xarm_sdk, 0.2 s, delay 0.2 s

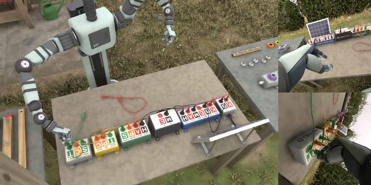R 587 -467 105, 70 -20 -68, 24 97 -4, 5, tips 14 27 105, 13 49 106, 5 38 52, -9 36 47. L 347 373 254, 6 -54 -84, -99 -12 0, 14, tips 13 -21 104, 13 -58 105, 5 -37 62, -8 -34 56. Base. Camera 1195 -384 1238, -49 32 -81, 54 84 0
right.set_servo_cartesian([587.0, -467.1, 105.1, -176.5, 47.1, 168.7])
right.set_gripper_position(49)
right.move_thumb(14.0, 26.5, 105.1)
right.move_index(13.4, 49.4, 106.3)
right.move_middle(5.4, 38.1, 52.4)
right.move_ring(-8.8, 36.1, 46.7)
left.set_servo_cartesian([346.8, 372.6, 254.4, 179.9, -33.1, -83.2])
left.set_gripper_position(150)
left.move_thumb(12.6, -20.7, 104.4)
left.move_index(12.7, -58.2, 105.1)
left.move_middle(5.3, -36.8, 62.4)
left.move_ring(-8.4, -33.6, 55.6)
base.move(0.0, 0.0, 0.0)

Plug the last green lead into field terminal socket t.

right.set_servo_cartesian([586.7, -468.0, 104.0, -177.2, 47.3, 168.1])
right.set_gripper_position(0)
right.move_thumb(13.7, 41.3, 100.8)
right.move_index(15.2, 34.7, 101.2)
right.move_ring(-8.8, 36.2, 46.6)
left.set_servo_cartesian([346.7, 372.6, 254.5, 180.0, -33.1, -83.2])
left.move_thumb(13.0, -20.4, 104.4)
left.move_index(12.6, -57.9, 105.0)
left.move_middle(5.3, -36.8, 62.2)
left.move_ring(-8.4, -33.6, 55.4)
base.move(0.0, 0.1, 0.0)
